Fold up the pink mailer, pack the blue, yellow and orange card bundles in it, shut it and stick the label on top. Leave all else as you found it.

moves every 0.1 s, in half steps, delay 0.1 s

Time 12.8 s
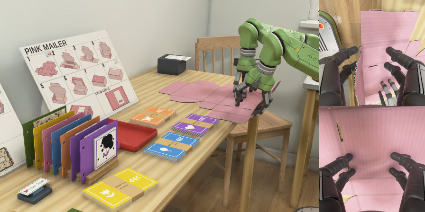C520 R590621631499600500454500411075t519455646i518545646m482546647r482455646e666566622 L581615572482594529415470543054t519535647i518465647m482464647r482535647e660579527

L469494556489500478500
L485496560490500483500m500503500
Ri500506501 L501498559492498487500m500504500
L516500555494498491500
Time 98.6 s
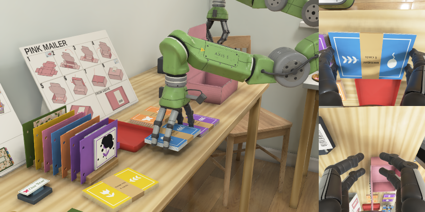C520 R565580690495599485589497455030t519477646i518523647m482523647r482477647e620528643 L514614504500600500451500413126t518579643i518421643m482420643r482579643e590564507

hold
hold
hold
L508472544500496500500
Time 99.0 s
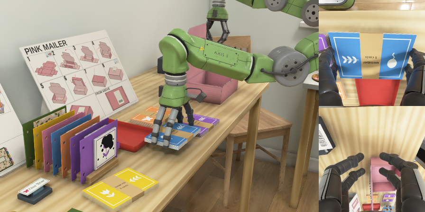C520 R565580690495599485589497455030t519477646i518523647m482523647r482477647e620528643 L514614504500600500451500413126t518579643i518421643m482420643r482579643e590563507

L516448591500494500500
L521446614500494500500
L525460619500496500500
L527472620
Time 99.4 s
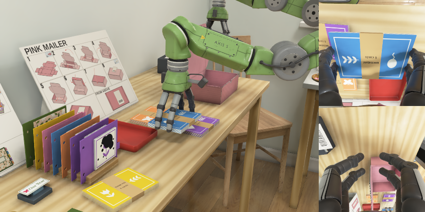C520 R565580689495599485589497455030t519477646i518523647m482523647r482477647e620528643 L516606519500600500454500411126t518579643i518421643m482420643r482579643e591559511

L529480621
L530482622e498486535
L531482625e492488540
L529482624
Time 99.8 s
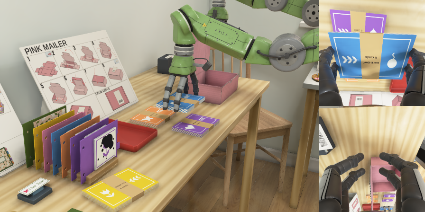C520 R565580690495599485589497455030t519477646i518523647m482523647r482477647e620528643 L521601544499600499455499411126t518579643i518421643m482420643r482579643e592556518

L532484624
L536486621
L542488619
L551492617
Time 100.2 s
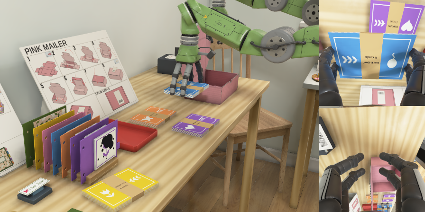C520 R565580690495599485589497455030t519477646i518523647m482523647r482477647e620528643 L527598570500600499455499411126t518579643i518421643m482420643r482579643e590552528

L558496614t500471507i500546508m500546508
L559498613
L559498613
Re498498503 L559498613e501488566
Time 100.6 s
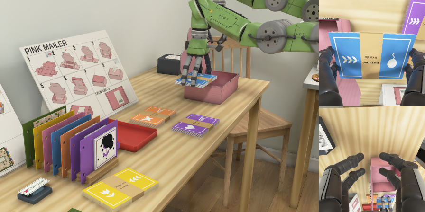C520 R565580690495599485589497455030t519477646i518523647m482523647r482477647e621528643 L538598595500600499455499411126t518579643i518421643m482420643r482579643e590548539

L559498613
L558500610
L556502609
L546524589
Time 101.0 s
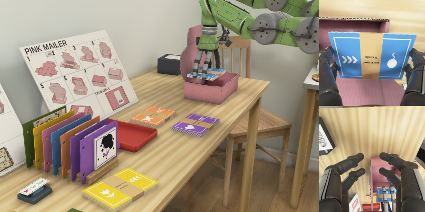C520 R565580690495599485589497455030t519477646i518523647m482523647r482477647e621528643 L550598619500600499455499411126t518579643i518421643m482420643r482579643e591544554

L533550566
L515584535
L502604511
L496588499
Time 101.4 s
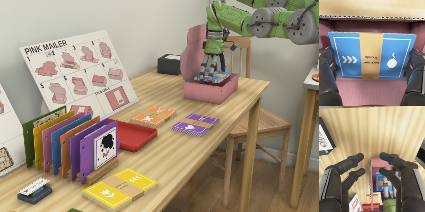C520 R565580690495599485589497455030t519477646i518523647m482523647r482477647e621528643 L557608634500600498455499411126t518579643i518421643m482420643r482579643e591543565

L494554498t500478506i500534508m500534508r500466508
L497528498t500493503i500511504m500511504r500489504
L499514497t500501500i500499500m500499500r500501500
Lt500501499i500499499m500499499r500501499
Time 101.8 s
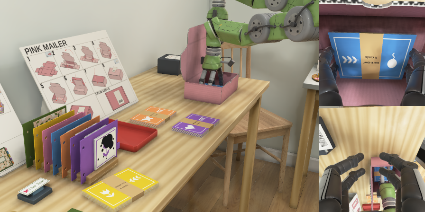C520 R565580690495599485589497455030t519477646i518523647m482523647r482477647e621528643 L556622635500600499455499411126t518580643i518420643m482420643r482580643e590547566

L501500496502498501500t500501499i500499499m500499499r500501499
Lt500502499i500498499m500498499r500501499
Lt500507495i500495496m500495496r500505496
Lt500507495i500493495m500493495r500508495
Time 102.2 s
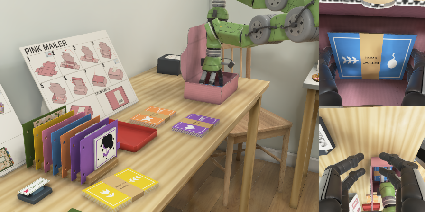C520 R565580690495599485589497455030t519477646i518523647m482523647r482477647e621528643 L556623635500600500456500410126t518582642i518417641m482417641r482582641e590548566

Lt500504497i500496497m500495497r500506496
Lm500498499r500502499
L501496496
hold
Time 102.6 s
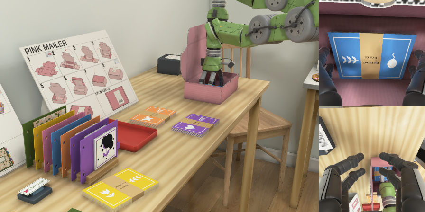C520 R565580690495599485589497455030t519477646i518523647m482523647r482477647e621528643 L556623635500600500456500410126t518588637i518412638m482411638r482588637e590548566

hold
hold
L502474497
L502446497
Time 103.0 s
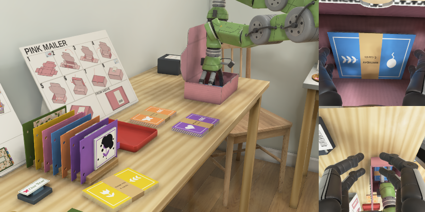C520 R565580690495599485589497455030t519477646i518523647m482523647r482477647e621528643 L556622634500600500456500410126t518588638i518412638m482412638r482588638e590548566

L503410492
L499390480
L483408450
L467444417e494504448
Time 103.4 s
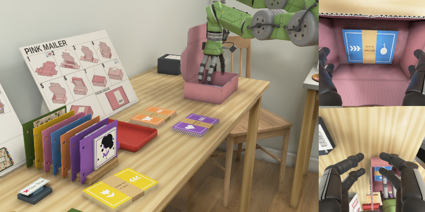C520 R565580690495599485589497455030t519477646i518523647m482523647r482477647e621528643 L556603632499600501456500410126t518588638i518412638m482412638r482587638e591543563

L452476390e492524434
L442492376
L441500370
L439502369
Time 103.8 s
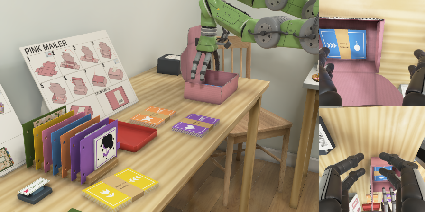C520 R565580690495599485589497455030t519477646i518523647m482523647r482477647e620528643 L547598613499600501456501410126t518588638i518412638m482412638r482587638e591547549

L439500369
L442500368
L443500367
L449502366497502501500
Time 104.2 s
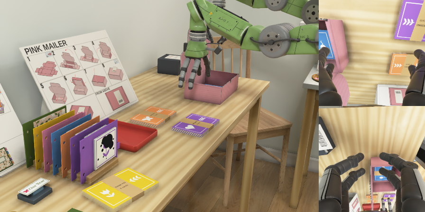C520 R565580690495599485589497455030t519477646i518523647m482523647r482477647e621528643 L533598583500600501456501410126t518588638i518412638m482412638r482587638e591551534

Re497498501 L455504363497504501500e501520450
L461504362498506499500
L465506360498506499500
L465504360497506501500
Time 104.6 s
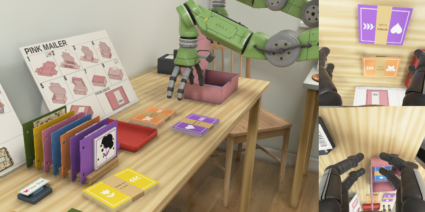C520 R565580690495599485589497455030t519477646i518523647m482523647r482477647e621528643 L524599555500600501453501412126t518588638i518412638m482412638r482587638e592554523

L466506358497504501500
L468504359497504501500
L468506359497506501500
L467506361497506501500
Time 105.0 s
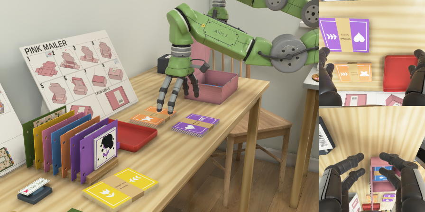C520 R565580690495599485589497455030t519477646i518523647m482523647r482477647e621528643 L517600526500600501450501414126t518588638i518412638m482412638r482587638e591556514

L464504361499506502500
L459504361499506502500
L452504365499508502500
L445504368497508501500
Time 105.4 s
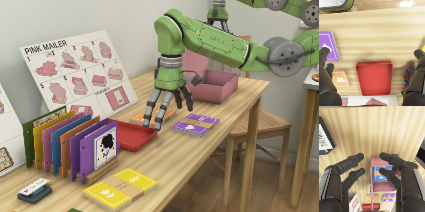C520 R565580690495599485589497455030t519477646i518523647m482523647r482477647e621528643 L509601498500600501446501416126t518588638i518412638m482412638r482587638e585557506

L441506370497508501500
L440506372499508502500
L438504371498510503500
L438502371498510503500
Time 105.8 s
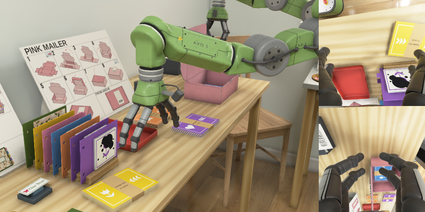C520 R565580690495599485589497455030t519477646i518523647m482523647r482477647e621528643 L496603471501600501440502420126t518588638i518412638m482412638r482587638e570553495

L440502375498508503500
L445502382498508503500
L464500422
L488496468
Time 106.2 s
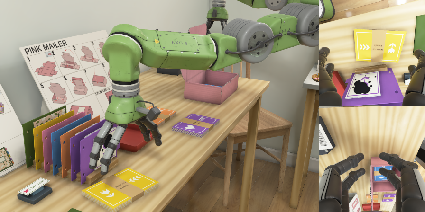C520 R565580689495599485589497455030t519477646i518523647m482523647r482477647e621528643 L485604449502600502436502423126t518588638i518412638m482412638r482587638e555541480

hold
hold
L502498501
hold
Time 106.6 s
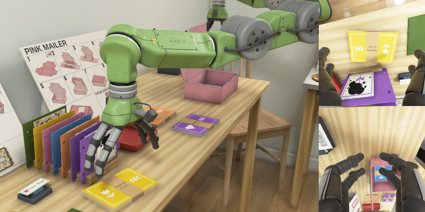C520 R565580690495599485589497455030t519477646i518523647m482523647r482477647e621528643 L483603445500600500435500424126t518588638i518412638m482412638r482587638e553539477

L499520502t500499501i500501501m500501501
L495562507499502502500
L493586510
L495576507
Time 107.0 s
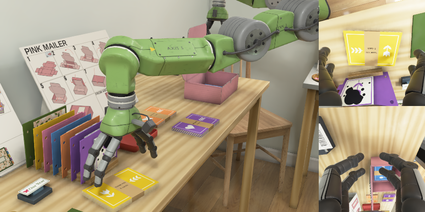C520 R565580689495599485589497455030t519477646i518523647m482523647r482477647e621528643 L482612445500600500435500424126t518587639i518413639m482413639r482587638e552540477

L499552502e485482497
L503536499
L503520499
hold
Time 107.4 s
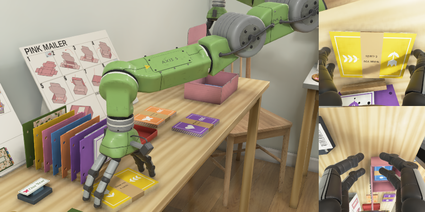C520 R565580689495599485589497455030t519477646i518523647m482523647r482477647e621528643 L482623446500600500435500424126t518587639i518413639m482413639r482587638e549537477

hold
L504498501
Lt500495503i500506503m500507504r500496503
Lt500489507i500511507m500512508r500490507
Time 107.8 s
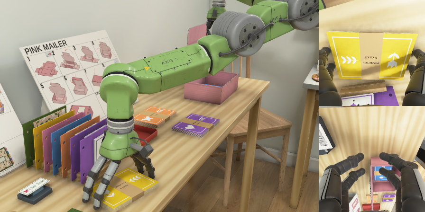C520 R565580689495599485589497455030t519477646i518523647m482523647r482477647e621528643 L481624446500600500435500424126t518587639i518413639m482413639r482587638e549537476

Lt500488507i500512507m500514507r500489507
Lt500490505i500511505m500514505r500488506
Lt500498500i500507503m500510504r500494502
Lt500487504i500523507m500526508r500477507
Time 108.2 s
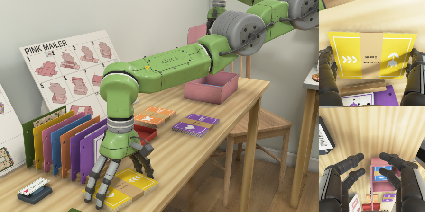C520 R565580689495599485589497455030t519477646i518523647m482523647r482477647e621528643 L481623446499600500435500424126t518581643i518419643m482419643r482582643e549537476

Lt500475507i500540509m500543510r500460509
Lt500470508i500548509m500551509r500452509
L503498502
L503488502
L503470502t500470507i500546508
L504446501e517518511
